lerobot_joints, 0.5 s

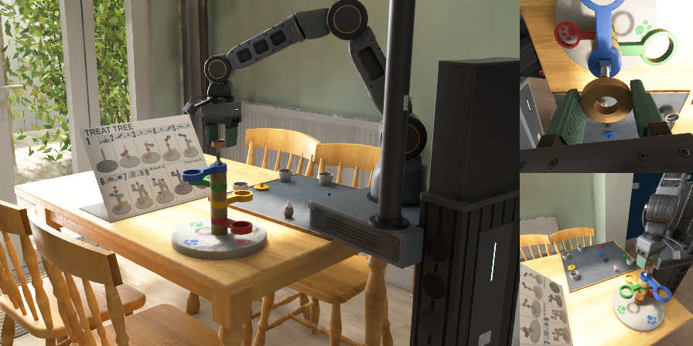R joints -45 21 96 0 63 116, 385 328 281, 0 0 -100, 95 32 0, 51. Torso joints 508. Base. Camera -903 1136 592, 78 -57 -25, -59 -81 0
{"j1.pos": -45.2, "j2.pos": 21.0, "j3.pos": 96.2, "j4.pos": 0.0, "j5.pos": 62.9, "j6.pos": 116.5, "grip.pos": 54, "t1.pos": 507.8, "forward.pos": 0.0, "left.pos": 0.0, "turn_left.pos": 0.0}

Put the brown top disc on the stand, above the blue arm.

{"j1.pos": -46.8, "j2.pos": 22.6, "j3.pos": 94.2, "j4.pos": 0.3, "j5.pos": 63.2, "j6.pos": 118.0, "grip.pos": 44, "t1.pos": 507.8, "forward.pos": 0.1, "left.pos": 0.0, "turn_left.pos": 0.0}
